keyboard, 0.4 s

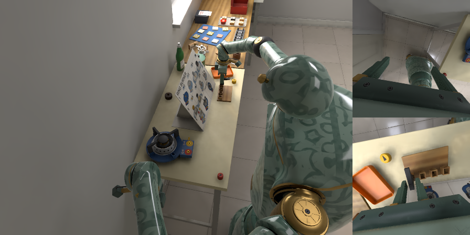R 193 1037 1231, -1 100 -1, -19 -1 -98, 22. L -129 814 355, 0 100 0, 25 0 97, 110. Base. Camera 1102, -5 74 67, 100 7 0

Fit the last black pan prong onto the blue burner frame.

R> x22
